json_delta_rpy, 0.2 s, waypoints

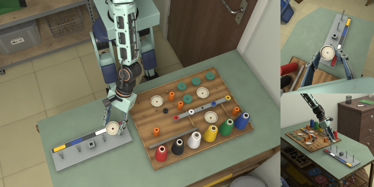R 523 -233 130, 23 -40 -89, -80 -59 6, 57. Base. Camera 993 -283 1221, -45 17 -87, 38 93 -2

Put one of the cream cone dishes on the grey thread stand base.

{"arm": {"position": {"x": 3.0, "y": -53.0, "z": 3.0}, "rotation": {"roll": -0.4, "pitch": -0.6, "yaw": -4.5}, "grip": 0.38}}
